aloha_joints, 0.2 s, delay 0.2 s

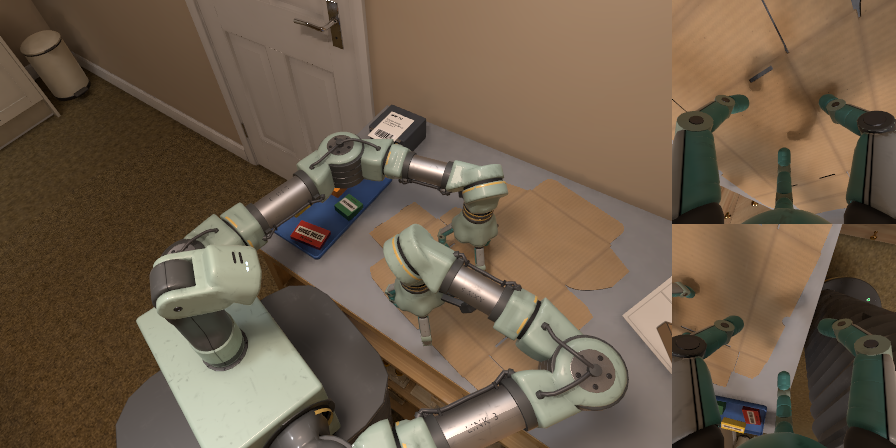R joints 94 22 -77 129 -128 125 70, 359 -59 112, 11 0 -99, -99 11 -11, 91, tips 0 -58 147, 44 25 147, -44 25 147. L joints 93 8 -93 71 -122 110 27, 561 8 40, -2 2 -100, 100 -1 -2, 88, tips 0 52 147, 45 -26 147, -45 -26 147. Torso joints 243. Base. Camera 62 -367 978, 27 55 -79, 79 -59 -14
[1.616, 0.137, -1.615, 1.232, -2.132, 1.914, 0.467, 0.62, 0.000, 0.052, 0.147, 0.045, -0.026, 0.147, -0.045, -0.026, 0.147, 1.645, 0.390, -1.344, 2.260, -2.232, 2.187, 1.219, 0.64, 0.000, -0.058, 0.147, 0.044, 0.025, 0.147, -0.044, 0.025, 0.147, 0.243, 0.000, 0.000, 0.000]

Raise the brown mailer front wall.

[1.616, 0.138, -1.614, 1.233, -2.132, 1.914, 0.468, 0.62, 0.000, 0.053, 0.147, 0.045, -0.027, 0.147, -0.046, -0.026, 0.147, 1.491, 0.207, -1.510, 2.175, -2.436, 2.122, 1.407, 0.41, 0.000, -0.045, 0.147, 0.026, 0.015, 0.133, -0.026, 0.015, 0.133, 0.243, 0.000, 0.000, 0.000]
